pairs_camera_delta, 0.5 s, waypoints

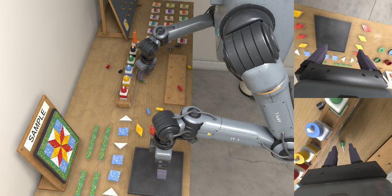R -17 -117 1540, -13 54 83, 77 -48 43, 37. L 54 219 1030, 0 67 74, -11 74 -67, 94. Base. Camera 1119, 0 -67 -74

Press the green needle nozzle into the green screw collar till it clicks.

R: position x=+0 y=+8 z=+9 rotation rx=-0.2 ry=+0.1 rz=+0.5 | L: position x=+0 y=+0 z=+0 | base forward=+0 left=+0 turn_left=+0.0
